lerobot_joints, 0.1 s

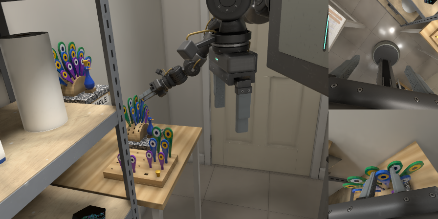R joints 22 78 -76 70 24 1 -49, 496 -720 185, 86 -12 -49, -40 -75 -52, 32. L joints 120 21 -100 138 -70 19 -153, 362 139 440, 0 0 -100, 0 -100 0, 110. Torso joints 906. Base. Camera 540 624 663, -10 -92 -38, -99 14 -8
{"right_j1.pos": 22.1, "right_j2.pos": 77.6, "right_j3.pos": -75.6, "right_j4.pos": 70.5, "right_j5.pos": 24.2, "right_j6.pos": 1.3, "right_j7.pos": -49.1, "right_grip.pos": 30, "left_j1.pos": 119.5, "left_j2.pos": 21.5, "left_j3.pos": -99.9, "left_j4.pos": 137.6, "left_j5.pos": -70.1, "left_j6.pos": 19.2, "left_j7.pos": -152.8, "left_grip.pos": 100, "t1.pos": 905.9, "forward.pos": 0.0, "left.pos": 0.0, "turn_left.pos": 0.0}

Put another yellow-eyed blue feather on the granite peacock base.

{"right_j1.pos": 22.0, "right_j2.pos": 76.5, "right_j3.pos": -75.7, "right_j4.pos": 69.9, "right_j5.pos": 24.3, "right_j6.pos": 1.0, "right_j7.pos": -49.6, "right_grip.pos": 0, "left_j1.pos": 119.5, "left_j2.pos": 21.4, "left_j3.pos": -99.9, "left_j4.pos": 137.7, "left_j5.pos": -70.1, "left_j6.pos": 19.2, "left_j7.pos": -152.7, "left_grip.pos": 100, "t1.pos": 906.1, "forward.pos": 0.0, "left.pos": 0.0, "turn_left.pos": 0.0}
